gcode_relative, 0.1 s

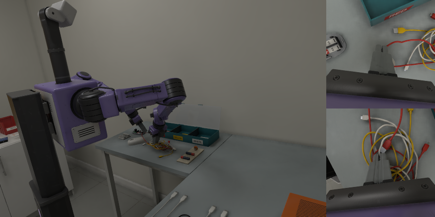R 469 -15 47, 3 44 -90, 100 -5 0, 2. L 517 159 63, 38 -16 -91, -37 -93 1, 1. Base. Camera -226 -1012 573, 59 76 -26, 76 -64 -12

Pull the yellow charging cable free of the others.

T1 G91 G1 X-0.6 Y-3.8 Z0.5 A0.0 B0.0 C0.0 S0.0
T2 G91 G1 X-4.9 Y-1.3 Z4.8 A-0.4 B0.3 C4.0 S0.1
